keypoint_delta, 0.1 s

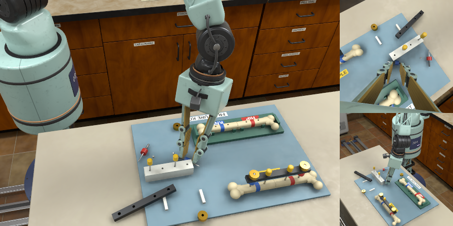R 66 735 574, -12 97 -22, -87 0 49, 28. Base. Camera 775, 1 71 70, 100 -1 0

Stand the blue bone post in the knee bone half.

R500500500483500509516500491 B500500500
